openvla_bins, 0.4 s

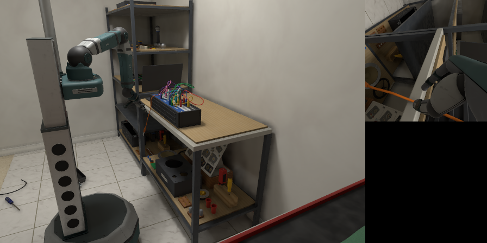R -279 -89 1789, 61 66 44, -26 -36 90, 12, tips 15 28 124, 15 66 125, 7 44 74. Base. Camera 1339, 0 -94 -35

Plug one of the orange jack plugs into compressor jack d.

113 124 121 131 123 125 32 128 128 128 128 128 128 128 128 128 128 128 128
